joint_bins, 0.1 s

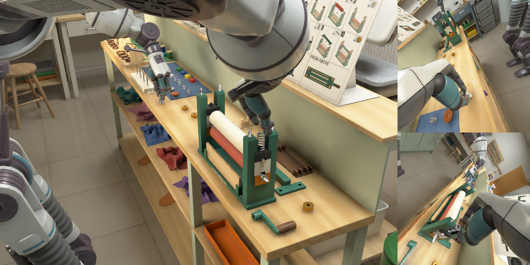R joints 131 68 -147 122 118 -23 -72, 531 -253 234, 34 3 -94, 0 100 4, 19, tips 21 30 154, 23 85 155, 8 54 93. L joints 64 77 -87 88 128 -51 -93, 505 502 38, 0 0 -100, -19 98 0, 4, tips 22 -40 153, 25 -75 154, 9 -54 85. Torso joints 560. Base. Camera 77 -1001 672, 32 82 -47, 92 -38 -4

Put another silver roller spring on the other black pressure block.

128 128 128 128 128 128 128 40 128 128 128 128 128 128 128 128 128 129 130 129 131 126 127 131 0 128 128 128 128 128 128 128 128 128 128 128 128 128
